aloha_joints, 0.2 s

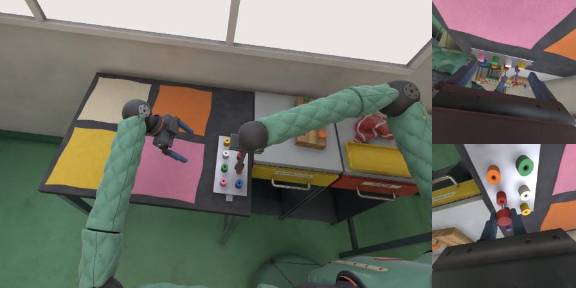R joints 108 -4 -90 98 -91 95 -61, 598 313 940, 33 -10 -94, 31 95 0, 29. L joints 95 81 -83 99 138 -98 -81, 631 516 963, -22 -67 -70, 95 -31 0, 110. Torso joints 451. Base. Camera 196 549 1709, 49 -16 -86, -19 -98 7
[1.659, 1.407, -1.448, 1.726, 2.408, -1.707, -1.422, 1.00, 1.885, -0.068, -1.579, 1.707, -1.580, 1.665, -1.070, 0.26, 0.451, 0.000, 0.000, 0.000]

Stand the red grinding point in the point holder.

[1.659, 1.407, -1.448, 1.726, 2.408, -1.707, -1.422, 1.00, 1.881, -0.066, -1.583, 1.711, -1.584, 1.661, -1.067, 0.22, 0.451, 0.000, 0.000, 0.000]
